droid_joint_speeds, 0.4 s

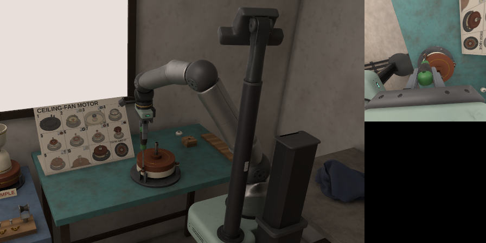R joints -73 30 -58 102 28 64 -77, 467 236 1040, 0 -1 -100, 99 -13 0, 32. Torso joints 520. Camera -845 797 1748, 79 -45 -41, -47 -88 6

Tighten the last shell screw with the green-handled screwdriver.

[-0.23, 0.32, -0.50, -0.02, 0.42, 0.22, 1.90, 1.00, 0.000]
